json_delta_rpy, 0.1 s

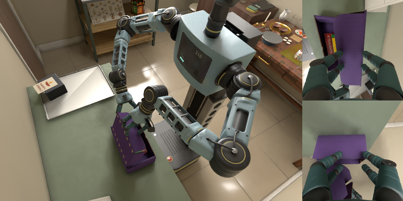R 406 -31 886, 7 77 -64, -100 9 0, 45, tips 18 -31 131, 19 31 131, -19 31 131, -19 -32 131. L 449 96 1007, 42 -4 -91, 90 -8 42, 43, tips 19 29 131, 19 -30 131, -19 -29 131, -19 29 131. Base. Camera 596 433 1723, -33 -49 -81, -87 48 7

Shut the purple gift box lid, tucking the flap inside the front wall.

{"right": {"position": {"x": 2.6, "y": -1.3, "z": -2.8}, "rotation": {"roll": 0.0, "pitch": 0.1, "yaw": 1.0}, "grip": 0.41}, "left": {"grip": 0.40}}
